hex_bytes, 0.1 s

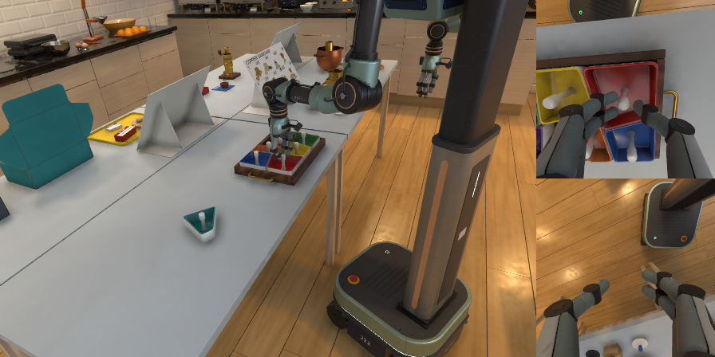R 602 514 1412, 0 100 0, -72 0 -70, 44, tips 0 -31 145, 12 30 147, -12 30 146. L 7 605 1130, 2 100 2, -56 3 -83, 19, tips 0 19 146, 12 -18 147, -12 -17 146. Base. Camera 686, -4 53 85, 100 7 0

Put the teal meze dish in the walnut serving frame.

800800800800800800A508008008008008008008008008007FE8087617FF8017F2A63800800800800800800800800800800800800
